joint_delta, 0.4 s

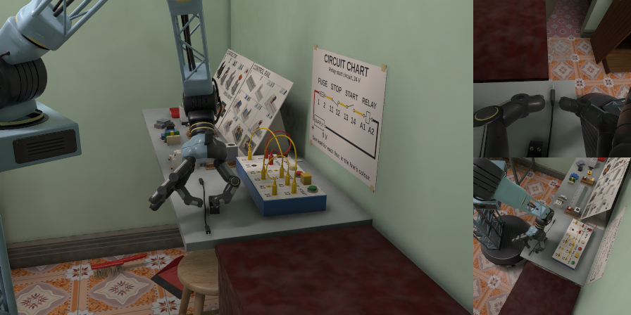R joints 58 46 38 133 -86 67 -99, 381 -342 62, -33 -56 -76, -87 49 2, 20, tips 0 -23 158, 30 125 157, 0 21 160, -30 125 156. Torso joints 567. Camera -226 -1225 565, 58 74 -34, 79 -62 0

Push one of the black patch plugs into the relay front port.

R472544467499454519547501t500500500i500500500m500500500
